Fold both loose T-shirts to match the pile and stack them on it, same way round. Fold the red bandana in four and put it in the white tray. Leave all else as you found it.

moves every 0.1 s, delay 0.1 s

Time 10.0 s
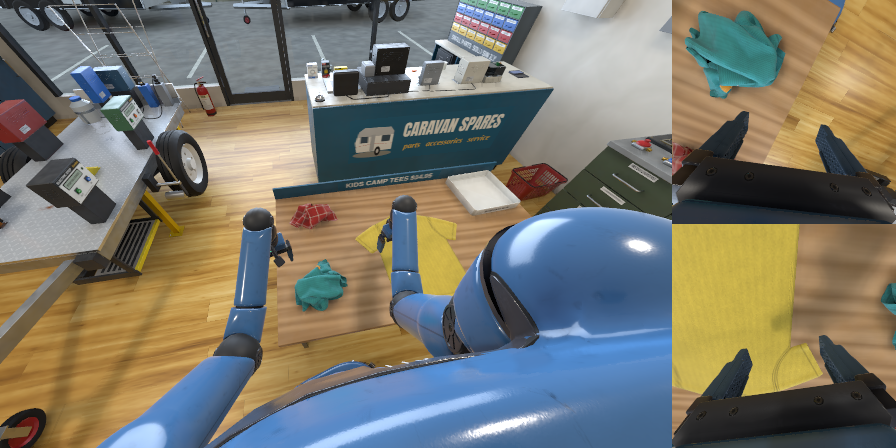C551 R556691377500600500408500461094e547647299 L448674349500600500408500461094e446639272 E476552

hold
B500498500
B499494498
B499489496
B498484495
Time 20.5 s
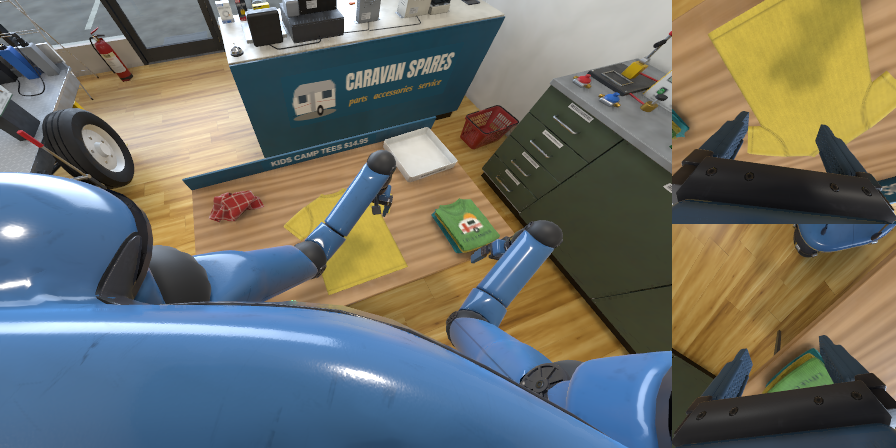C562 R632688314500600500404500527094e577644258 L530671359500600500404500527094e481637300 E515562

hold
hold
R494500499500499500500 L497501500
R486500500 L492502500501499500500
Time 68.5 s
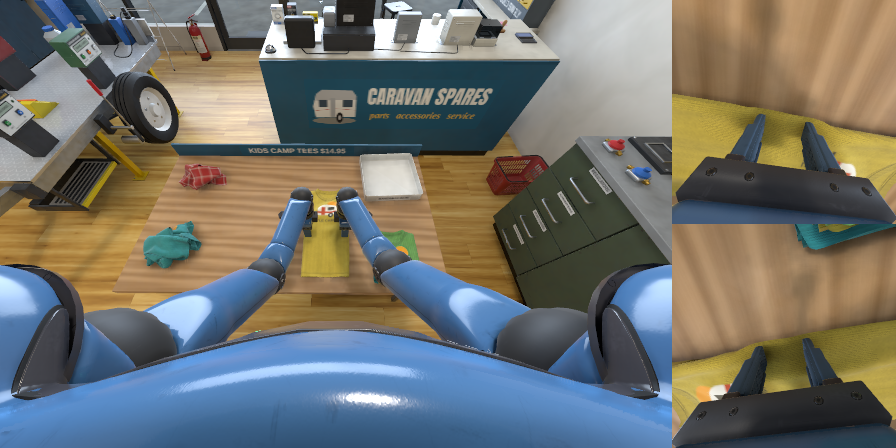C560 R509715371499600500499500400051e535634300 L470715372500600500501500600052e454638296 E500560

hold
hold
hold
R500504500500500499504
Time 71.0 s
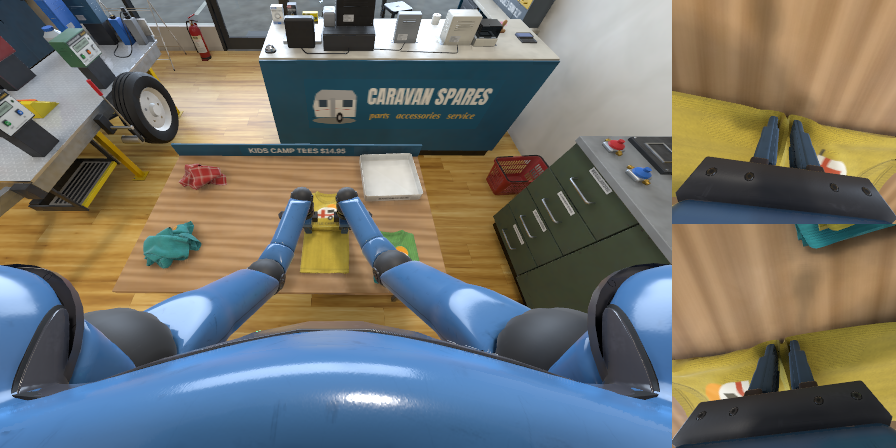C560 R509715371500600500499500400019e535634299 L470715372500600501501499600020e454638295 E500560

L500505499
hold
R501504499500500499495 L499504499499500500493
R501505499 L499505499499500500493
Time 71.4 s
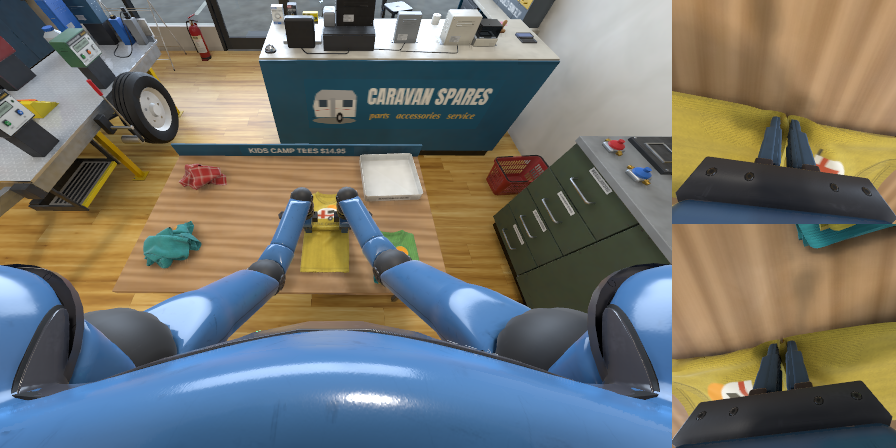C560 R509715371499600500499500400008e535634300 L470715372500600501501499600009e454638295 E500560

hold
L500504500
hold
hold
hold
L499505500
hold
hold
L500504500
hold
hold
hold
L499505500
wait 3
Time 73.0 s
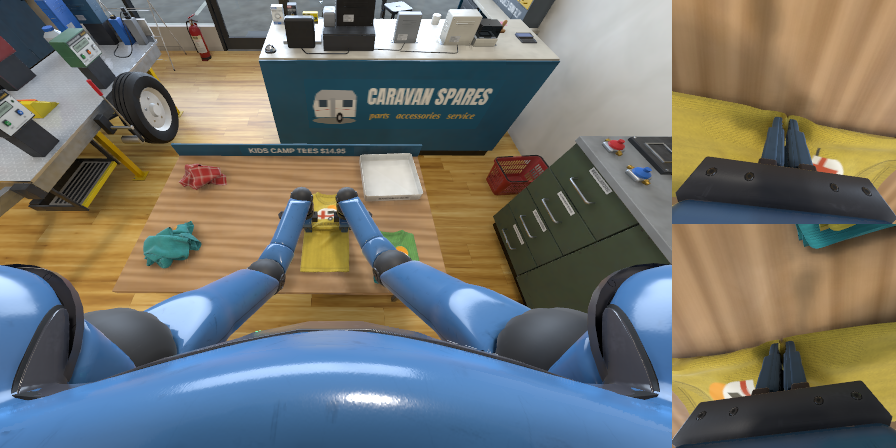C560 R509715372500600501499501400008e535634299 L470715372500600501501499600008e454638296 E500560

hold
L500504500
hold
hold
L499505500
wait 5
L500504499
hold
L499505500
hold
hold
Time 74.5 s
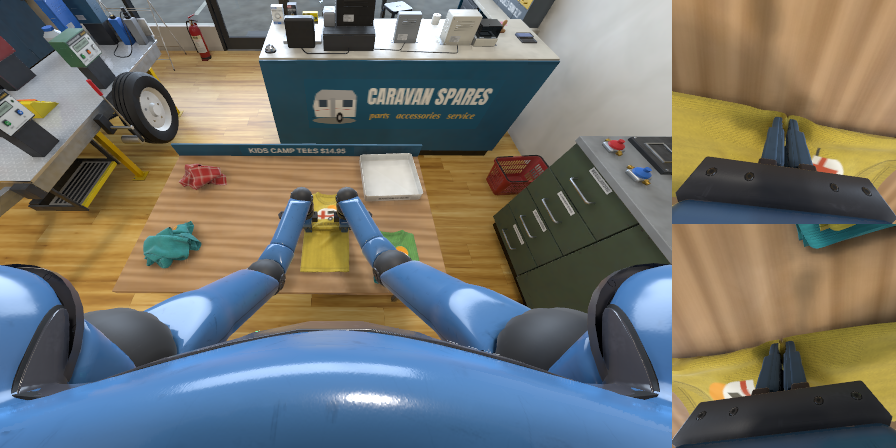C560 R509715371500600501499501400008e535634299 L470715372500600501501499600008e454638295 E500560

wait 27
R501503499 L500501500
R501499499500500500500 L500498500500500500500
R501494499 L500493500501501500500
R501488499501500500500 L500488500502501500500
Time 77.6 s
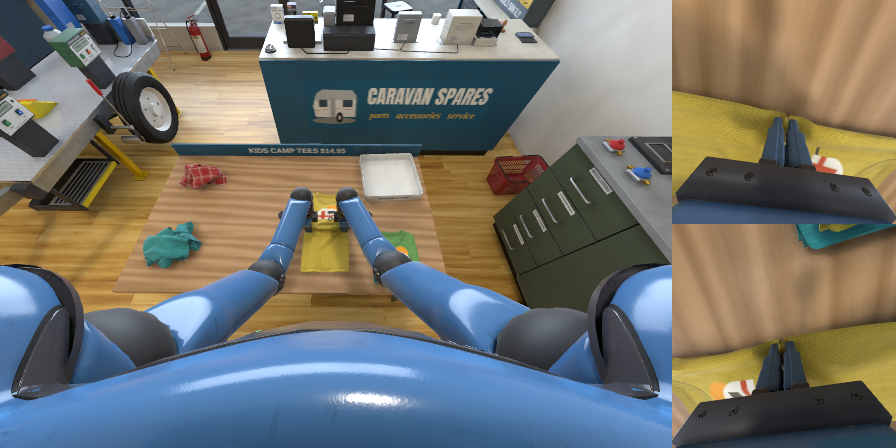C560 R509714371500600501499501400008e535634298 L470714371500600501501499600008e454639294 E500560

R500483499502500500500 L500483499502500501500
R500479499502500500500 L500480498502500501500
R500476499503500499500 L500476499503500500500
R500475500504500499500 L500475500504500500500
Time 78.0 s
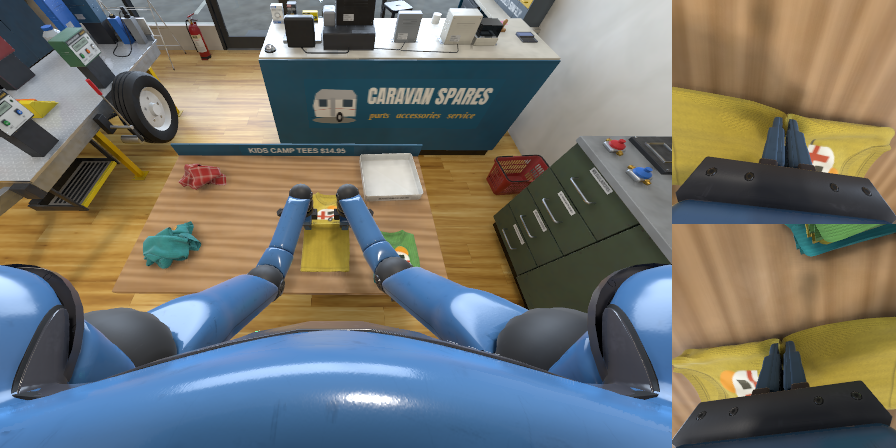C560 R509707371500600503499503400008e536637294 L470707371500600504502496600007e454640291 E500560

R500474501507500500500 L500474501506500500500
R500473500509500500500 L500473502509500500500
R500472499510500500500 L500473500510500500500
R500472499510500500500 L500472499509500500500
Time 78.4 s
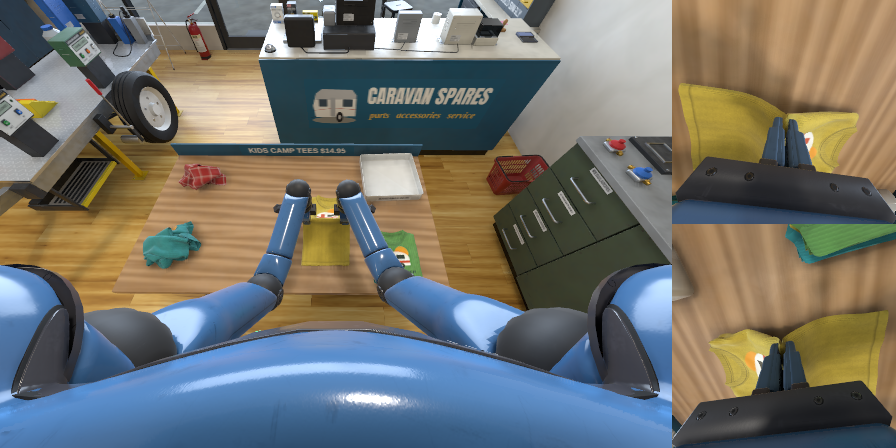C560 R510696370500599513499513401008e538640288 L470695371500599513502487599007e453643285 E500560

R500473500509500500500 L500472499509500500500
R500473500508500500500 L500472500509500500500
R500472501509500500500 L500473500509500500500
R500473500509500500500 L500473500509500500500
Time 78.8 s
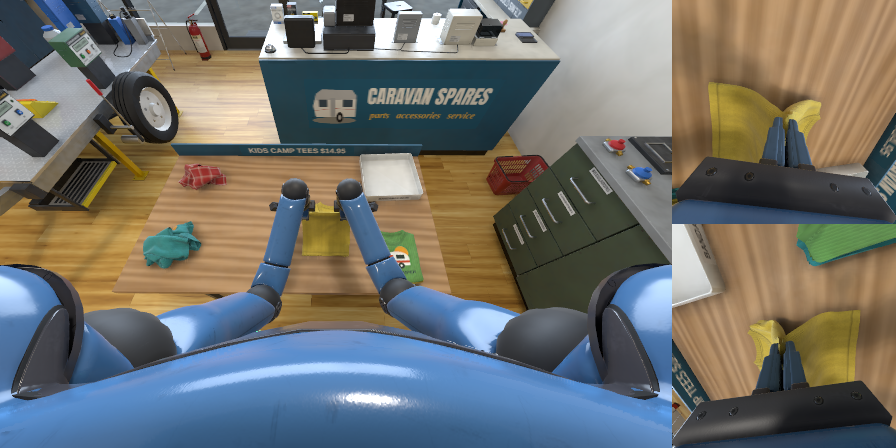C560 R510683371500596527499527404008e539643282 L470683371500596528502472596007e452645280 E500560

R500472500510500500500 L500472500510500500500
R500472500511500500500 L500472500510500500500
R500473500511500499500 L501473500511500500500
R500473500511500499500 L501473500511500500500
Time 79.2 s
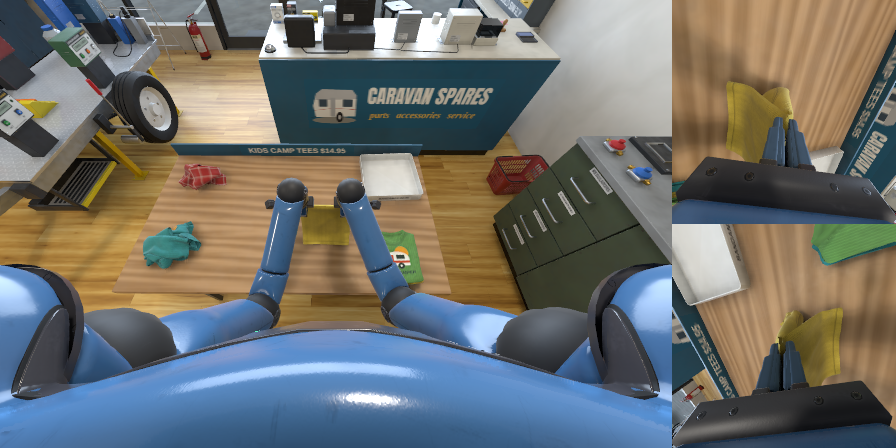C560 R510671371500591541499541409008e540645278 L470671371500591541502459591007e452647275 E500560

R500472501511500500500 L500472500511500500500
R500471501510500500500 L500471501510500500500
R500474500509500500500 L500474500509500500500
R500478500508500500500 L500477500509500500500
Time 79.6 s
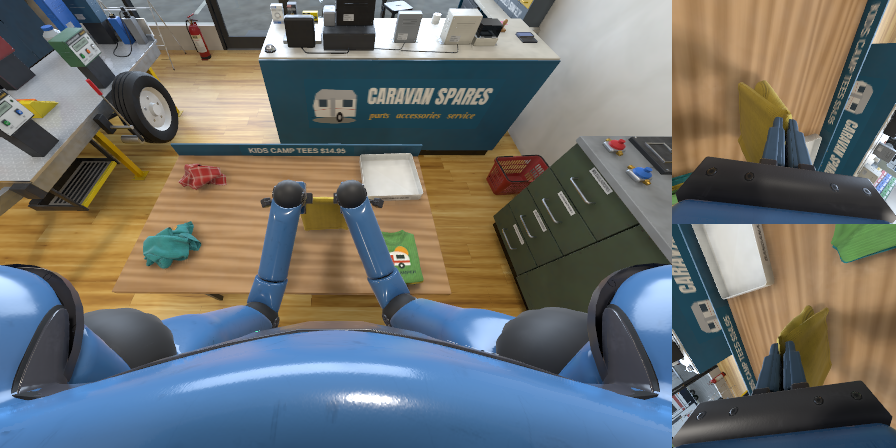C560 R510658371501583555499555417008e540646274 L471658371500583556501444583007e451648271 E500560

R500481500507500500500 L500481500507500500500
R500484500506500500500 L500485500505500500500
R500488500505500500500 L500489500504500500500
R500492500503500500500 L500492500503500500500
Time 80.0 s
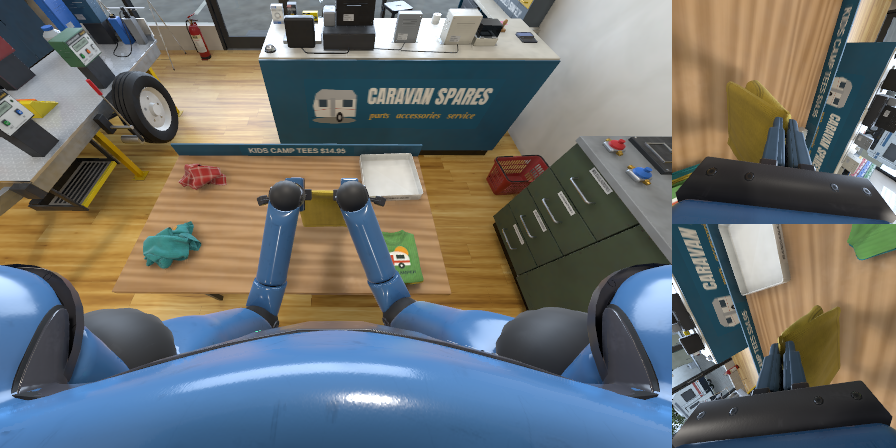C560 R510650371501577564499564423008e541647273 L471650371501577564501436577007e451648270 E500560

R500496500 L500495500502500500500
hold
hold
hold
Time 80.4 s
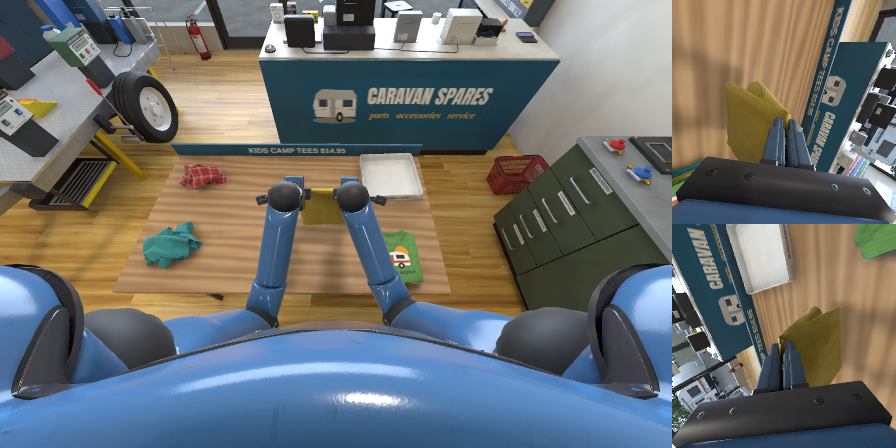C560 R510648371501575566499566425008e540647272 L471647371501575567501433575007e451649269 E500560

hold
hold
hold
hold
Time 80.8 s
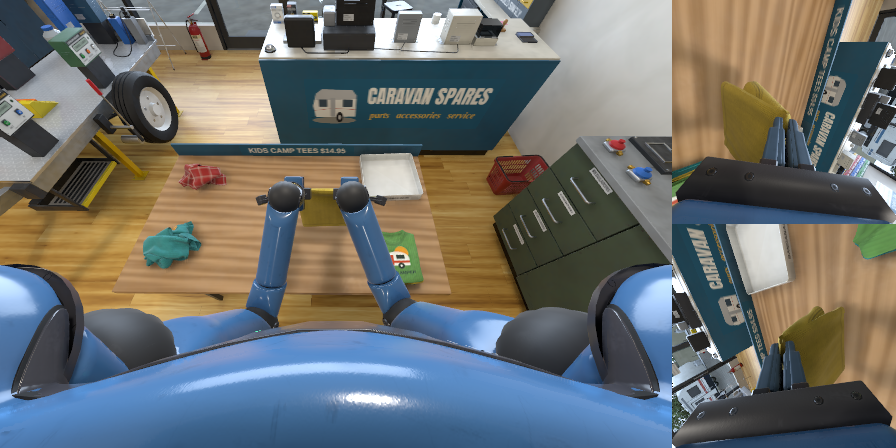C560 R510648371501575566499566425008e540647272 L471647371501575566501434575007e451649269 E500560

hold
hold
hold
hold
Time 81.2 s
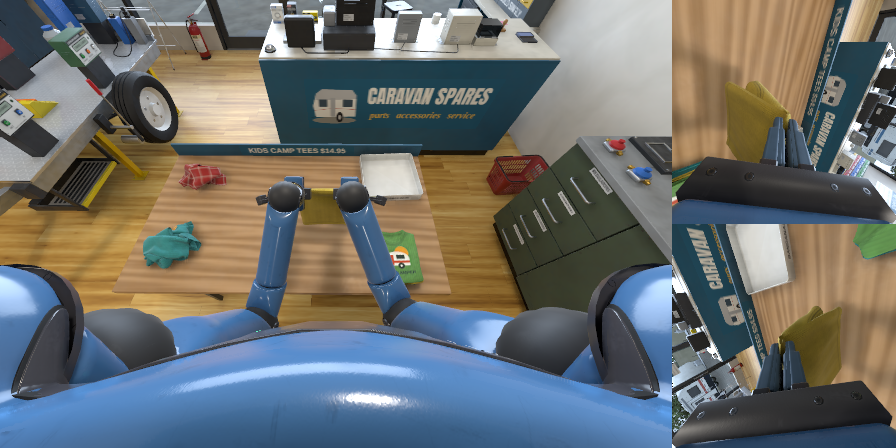C560 R510648371501575566499566425008e540647272 L471647371501575566501434575007e451649269 E500560

hold
hold
hold
hold
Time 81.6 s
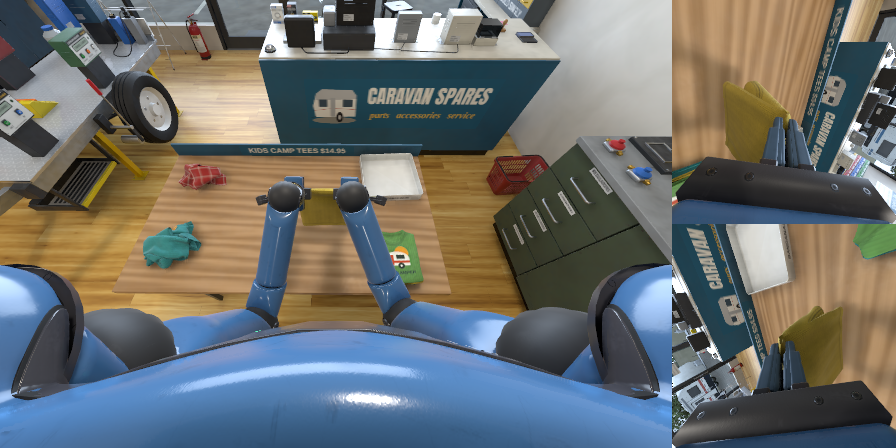C560 R510648371501575566499566425008e540647272 L471647371501575566501434575007e451649269 E500560

hold
hold
hold
B500498500
B499493500
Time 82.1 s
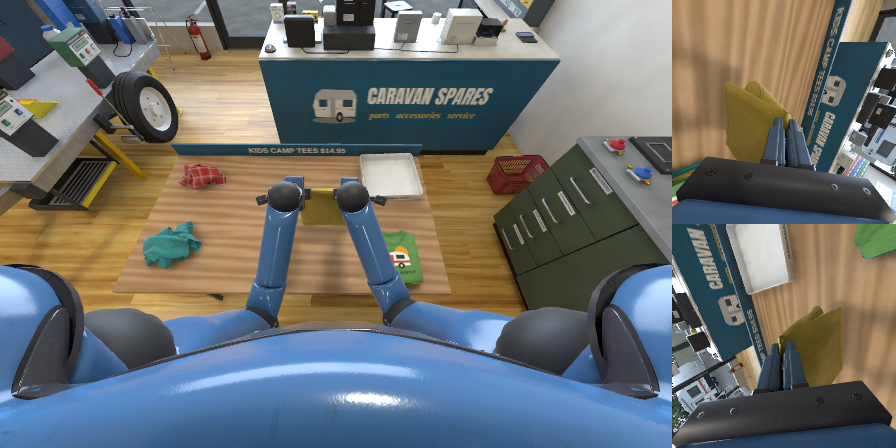C560 R510648371501575566499566425008e540647272 L471647371501575566501434575007e451649269 E500560

B497484500
B496474500
B494466500
R505499499 B493459499
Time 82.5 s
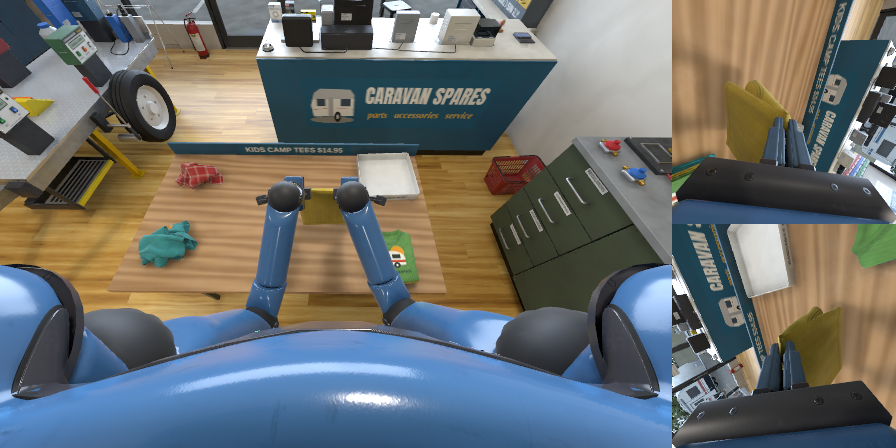C560 R510648371501575566500566425008e543647272 L471648371501575566501434575007e453648269 E500560

B492454499
B492450499
B491448499
B491448499
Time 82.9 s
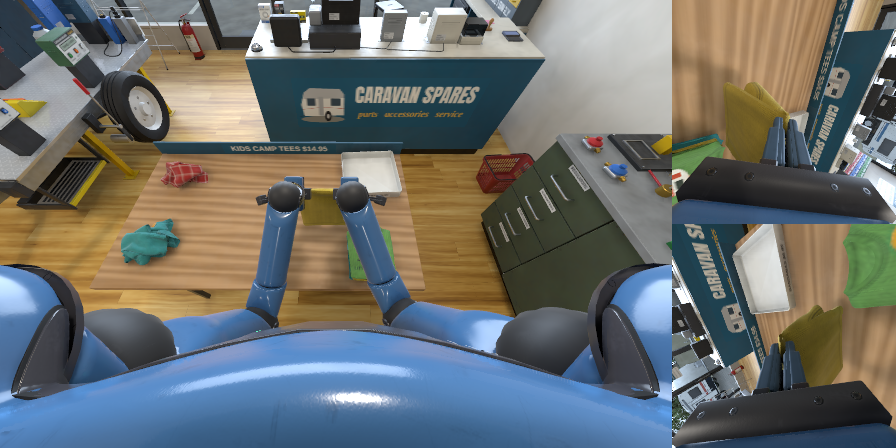C560 R509648371501575566499566425008e540647272 L470647371501575566501434575007e451649269 E500560

B492449499
B492452499
B492456499
B493462500
